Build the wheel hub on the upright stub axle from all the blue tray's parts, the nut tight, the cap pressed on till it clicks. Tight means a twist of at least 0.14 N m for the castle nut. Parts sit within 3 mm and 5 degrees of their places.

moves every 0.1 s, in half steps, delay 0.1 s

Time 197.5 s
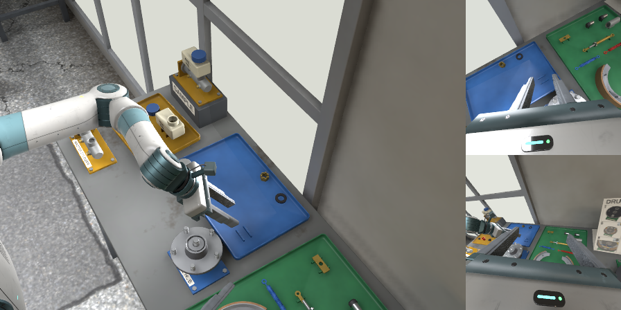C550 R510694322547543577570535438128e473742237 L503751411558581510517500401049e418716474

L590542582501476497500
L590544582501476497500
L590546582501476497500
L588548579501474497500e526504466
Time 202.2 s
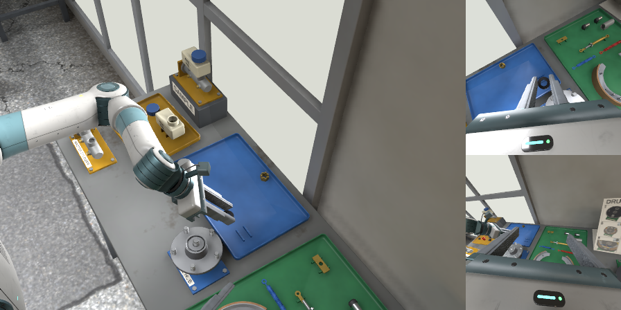C550 R510694322547543577570535438128e472742237 L497747406560579508512500401031e419715474

L418484430499524503500
L438500445501522502500
L455514460501518502500
L473518477500512500500
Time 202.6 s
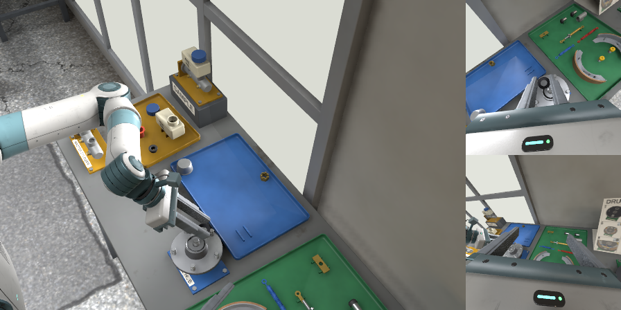C550 R510694322547543577570535438128e472742237 L484743394561580499499500400031e420714472

L485516488498508501500
hold
hold
hold
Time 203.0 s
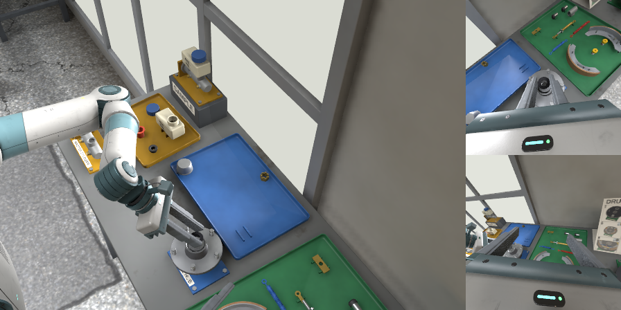C550 R510694322547543577570535438128e472742237 L481746391560580495493500400031e419716472

hold
L497504502
L494510502
L494516502
L496516501
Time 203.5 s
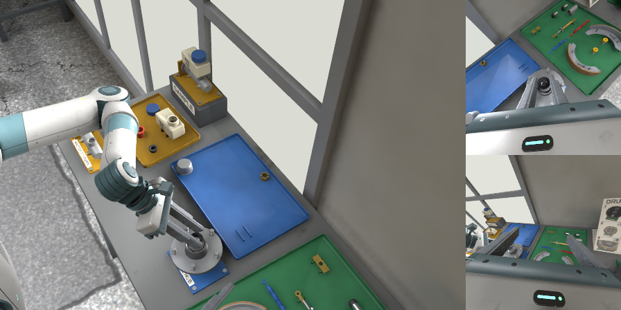C550 R510694322547543577570535438128e472742237 L480747391560580495492500400031e419717473

L497516499
L498516501
L498514501
L497512502
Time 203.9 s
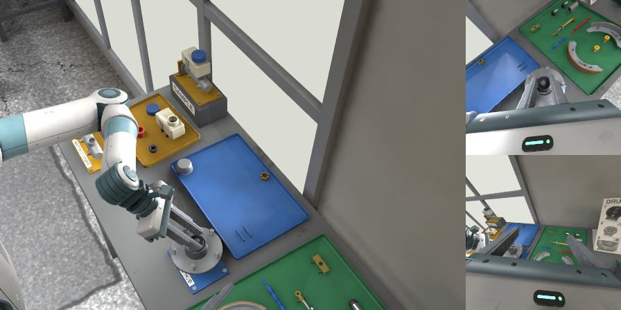C550 R510694322547543577570535438128e472742237 L480750391560580495492500400031e418719473

L496508501
L496506501
hold
hold
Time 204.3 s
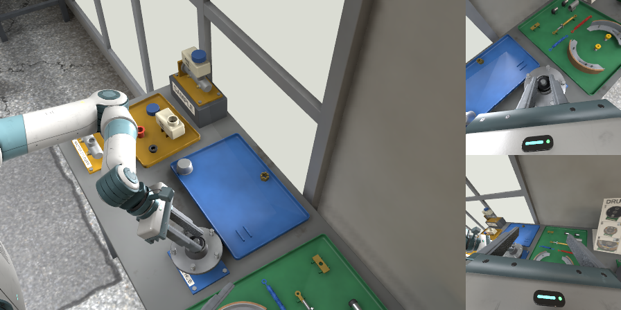C550 R510694322547543577570535438128e472742237 L480752391560580495492500400031e417721473

hold
L498498501500500500512
hold
hold
hold
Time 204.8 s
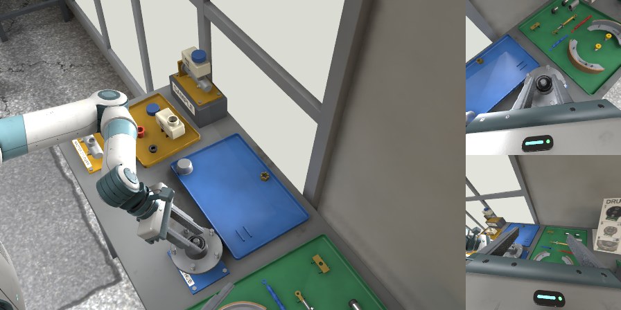C550 R510694322547543577570535438128e472742237 L480752391560580495493500400043e417721473

L497496499
L497488499
L498476501
L503460512501492497500
L514454529501484497500
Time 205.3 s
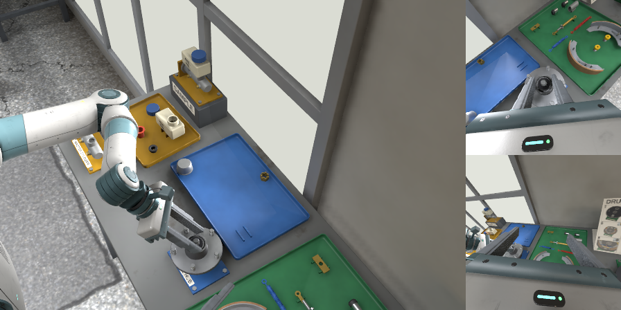C550 R510694322547543577570535438128e472742237 L480750391560580496493500400043e418720473

L536466558500476500500e500468514
L556490588500474500500
L570510610500472500500
L575522618500474500500
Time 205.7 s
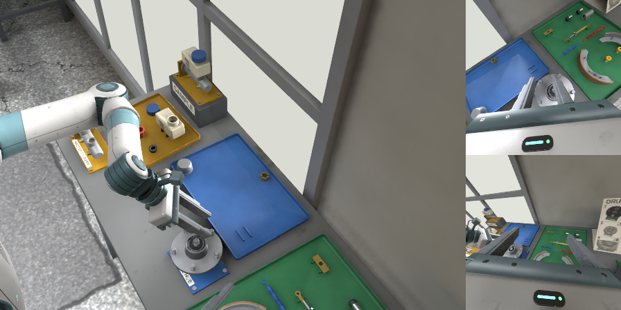C550 R510694322547543577570535438128e472742237 L487746401560580503505500400043e418715474

L576526620500474500500
L575530618500474500500
L574534616502474499500
L574536616501474497500
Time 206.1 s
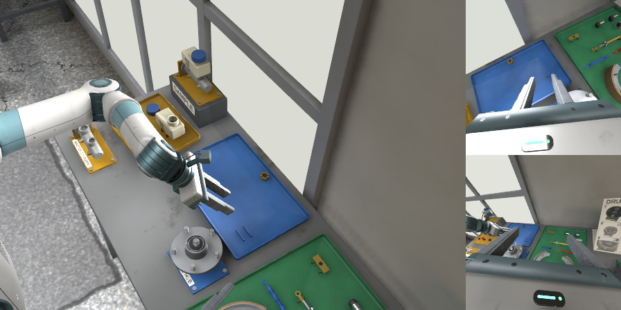C550 R510694322547543577570535438128e472742237 L500751421558580512520500402043e413716479

L574538616501474497500
L573540615501474497500e499506498
L573542615502474499500
L571544611502472499500
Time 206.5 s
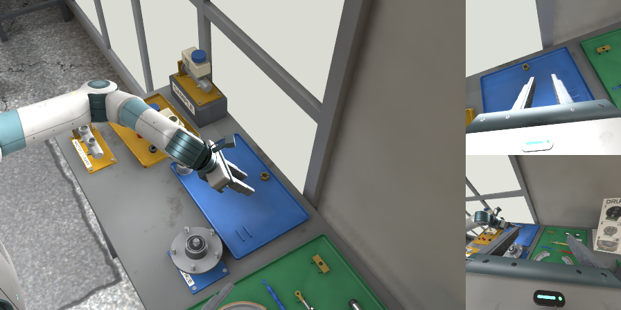C550 R510694322547543577570535438128e472742237 L513757440556580521535500406043e411718480

L564544601500474500500
L556542588501474497500
L541536566501476497500
L529532548501480497500
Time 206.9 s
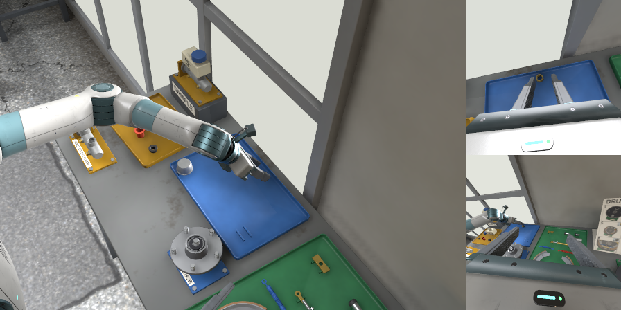C550 R510694322547543577570535438128e472742237 L524765457552580529549500413043e413719477

L516524528502486499500
L507516514500492500500
L502508506
hold
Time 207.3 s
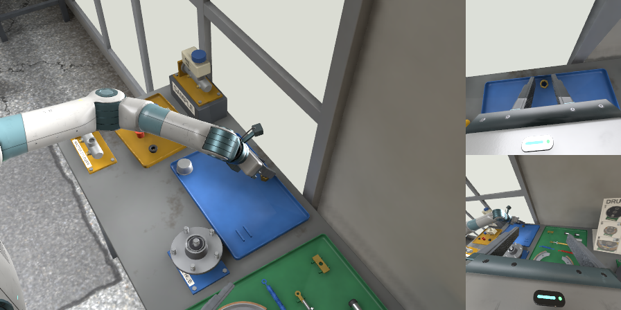C550 R510694322547543577570535438128e472742237 L527769462549580533556500417043e416721474

hold
L497498499
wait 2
L497512499500500500494
L497524499
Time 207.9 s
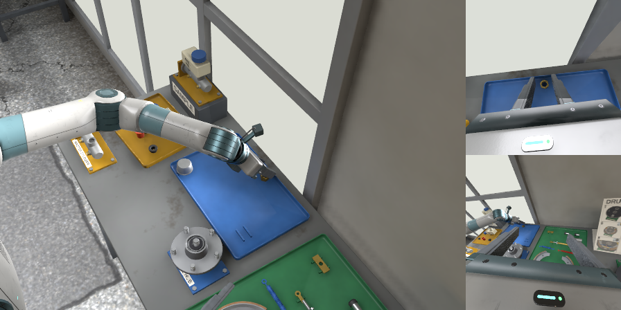C550 R510694322547543577570535438128e472742237 L527769462549580533556500417043e416721474

L496534501
L497532502
L497524499
L497518499
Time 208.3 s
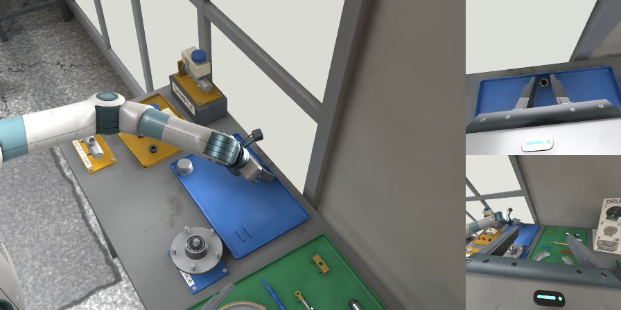C550 R510694322547543577570535438128e472742237 L527775462549580533556500417037e415723473

hold
hold
hold
hold
L498498501500500500463
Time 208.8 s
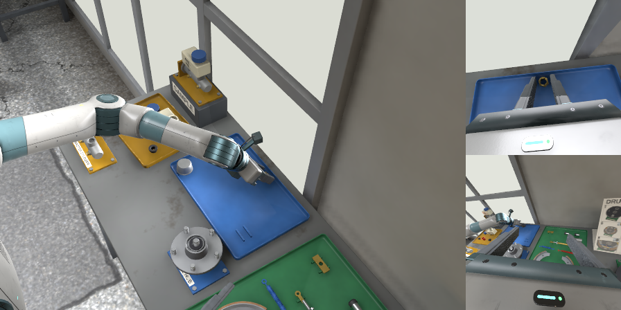C550 R510694322547543577570535438128e472742237 L527777461549580533556500417037e415725473

hold
hold
hold
L497492499
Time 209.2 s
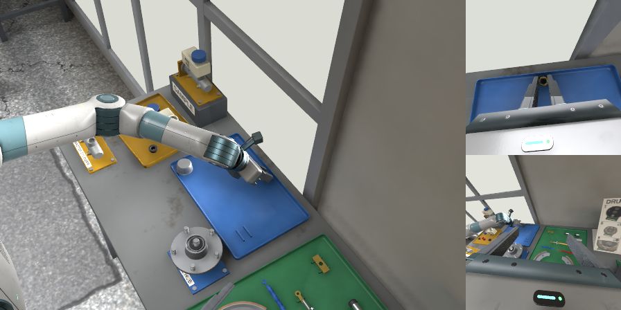C550 R510694322547543577570535438128e472742237 L527777462549580533556500417023e415724473

L495482496501504497500
L488468486501510497500
L477456469500518500500
L462446446500522500500
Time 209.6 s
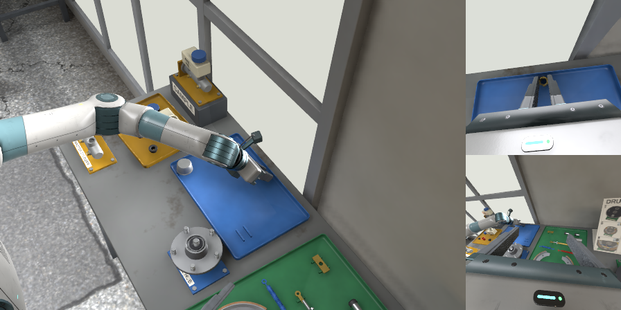C550 R511694322547543577570535438128e472742237 L527775461551580533554500416023e415724474

L447438423498524501500
L434436407500526500500
L428434399500526500500e490478518
L425436394498526501500e495476515
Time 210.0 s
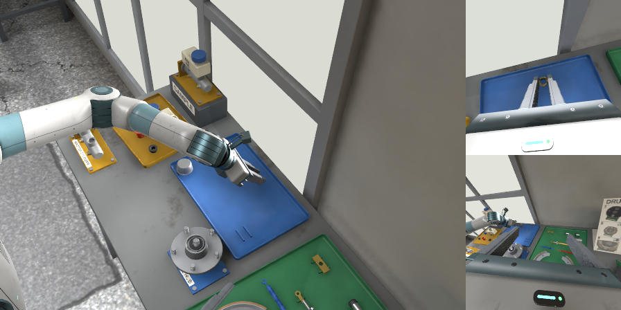C550 R510694322547543577570535438128e472742237 L519765450555580526543500410023e411721478

L425438394498524501500
L424442392499524503500
L423444390501526502500
L422446389500526500500
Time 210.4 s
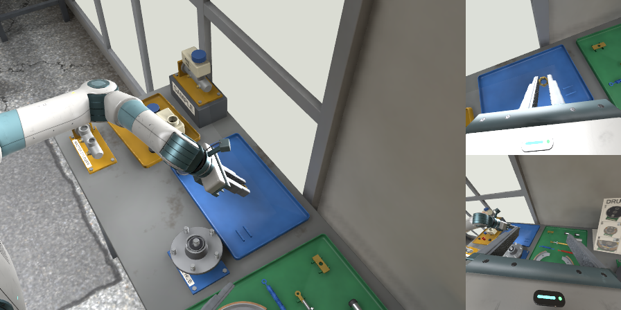C550 R510694322547543577570535438128e472742237 L508755432558580518529500404023e410718480

L421450387498526501500
L418454386498524501500
L418458386498524501500e535480472
L423466390498526501500
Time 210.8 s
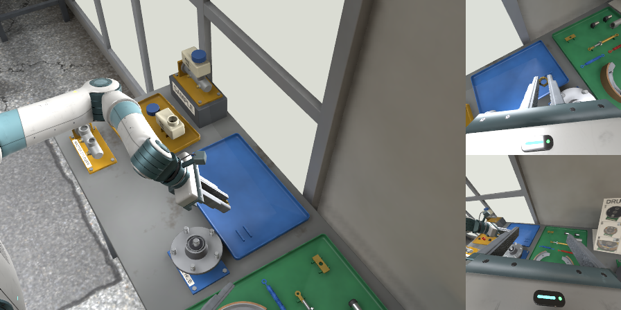C550 R510694322547543577570535438128e472742237 L495747414560580509515500401023e414715478

L430476400501526502500
L439494415499524503500
L454508437500520500500
L470516458498516501500
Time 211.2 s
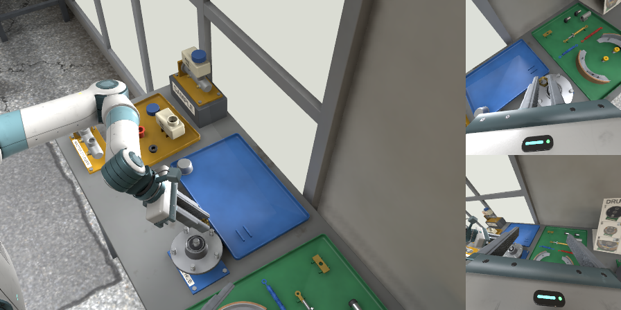C550 R510694322547543577570535438128e472742237 L483743397560580501501501400023e419713474

L483516478500512500500
L492510491
hold
hold
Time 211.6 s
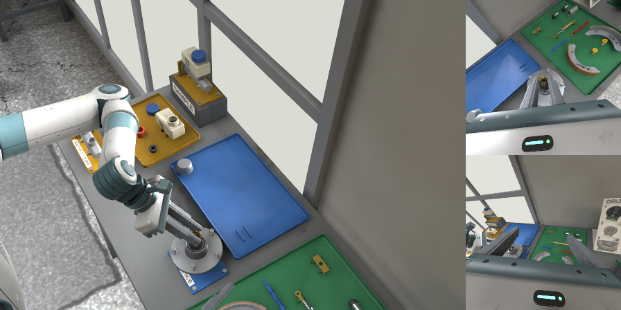C550 R510694322547543577570535438128e472742237 L480745391560580496493500400023e420716472

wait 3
L497498502
hold
L497498502
hold
hold
L497504502
L497510502
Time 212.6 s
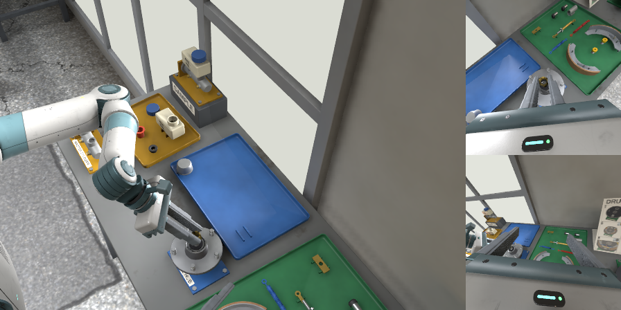C550 R510694322547543577570535438128e472742237 L480746391560580496493500400023e419716473

L496514501
L496512501
L496512501
L497510499
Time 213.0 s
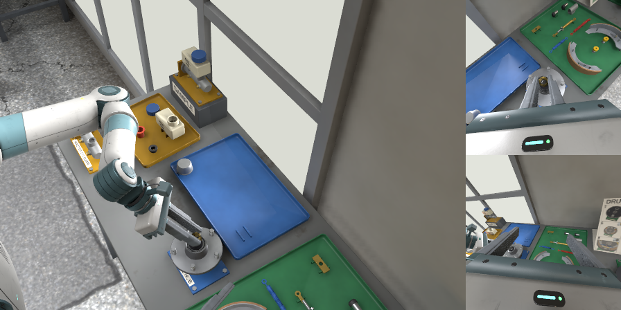C550 R510694322547543577570535438128e472742237 L480748391560580496493500400023e419717473

L497508499
L498506501
hold
hold
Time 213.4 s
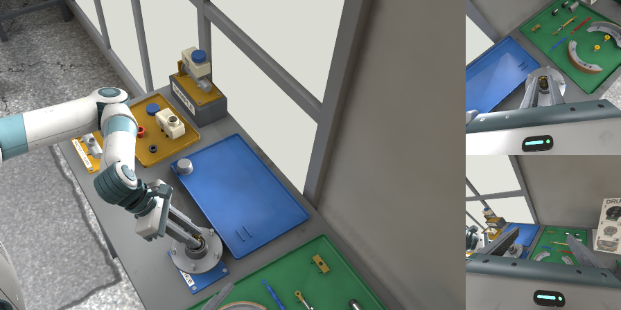C550 R510694322547543577570535438128e472742237 L480750391560580496493500400023e418719473

L497500502500500500512
hold
L497498499498498501500
L497498499499490510500
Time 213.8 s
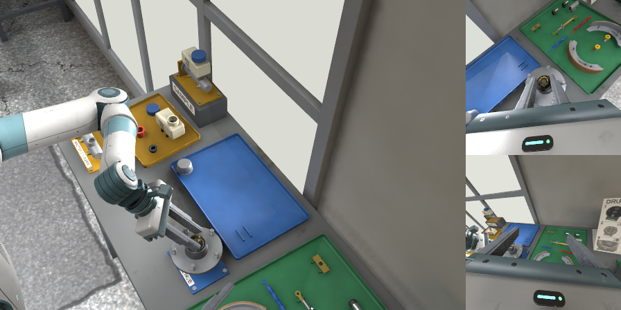C550 R510694322547543577570535438128e472742237 L480750392560580496493500400035e418719473

L496500498500478522500e538462475
L496500501499470532500e550430470
L496500501498466537500e550406474
L494500502496466538500e542400480
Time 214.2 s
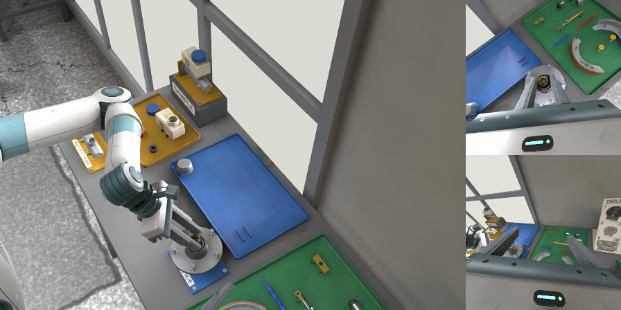C550 R510694322547543577570535438128e472742237 L479750391552586501502500400035e423714470

L494500502495466537500e535420477
L492500503493466536500e528440474
L494500502493466536500e523450477
L494500502490466535500
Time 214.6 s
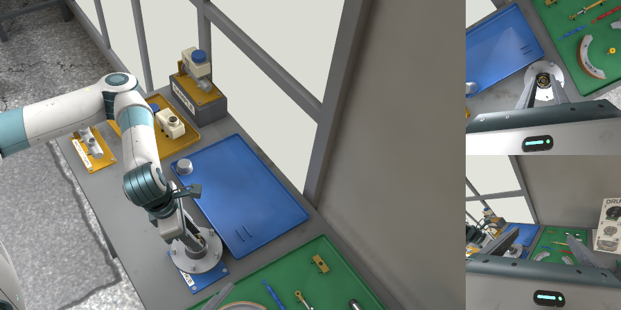C550 R510694322547543577570535438128e472742237 L479751391531595507522500402035e429700466

L496500501487466535500
L494500499486466533500e512498482
L494502502485464532500e508486490
L496500501488452522500e503476498
